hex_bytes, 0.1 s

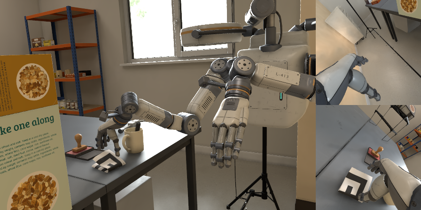R -209 333 979, -6 99 8, -78 -10 62, 80, tips 15 -1 124, 21 94 125, 4 94 126, -13 95 122, -28 95 107. L 150 245 641, 0 100 0, 54 0 84, 96, tips 15 12 123, 21 -106 124, 4 -106 125, -13 -107 122, -28 -104 102. Camera 1136, -1 17 98, 100 7 0

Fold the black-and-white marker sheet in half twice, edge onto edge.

8037E48167DC81880316C800800800800800800800800800800800800800800800800800800800800800000800800800800800800800800800800800800800800800
